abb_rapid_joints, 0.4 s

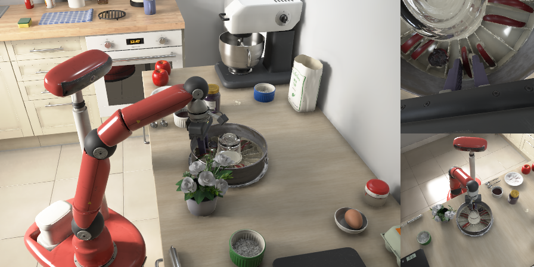R joints -35 10 12 58 -5 106 26, 381 292 937, 11 3 -99, 31 -95 0, 19. Torso joints 194. Camera 952 -533 1706, -47 67 -58, 82 57 -1
MoveAbsJ [-34.6,10.1,11.8,58.3,-5.4,106.0,26.4], vmax, fine, tool0;
g_MoveTo 19.3;
Set_torso [194.2];

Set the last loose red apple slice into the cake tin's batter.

MoveAbsJ [-36.1,10.0,12.3,51.2,-8.3,108.0,26.7], vmax, fine, tool0;
